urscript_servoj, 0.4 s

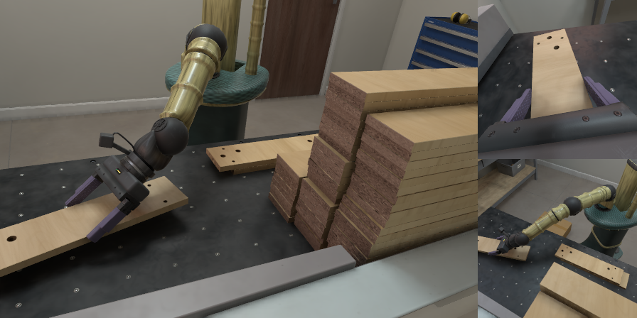R joints -28 72 -24 51 139 -33 87, 837 123 913, 70 -42 -58, -50 -86 2, 99. Torso joints 651. Camera 1278 543 1402, -83 -24 -51, -34 93 10
servoj([-0.4922, 1.2490, -0.4154, 0.8844, 2.4188, -0.5843, 1.5100])
rq_move(26)
set_torso([0.651])

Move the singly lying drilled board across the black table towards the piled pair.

servoj([-0.6076, 1.1310, -0.5206, 1.1683, 2.3691, -0.5186, 1.6688])
rq_move(49)
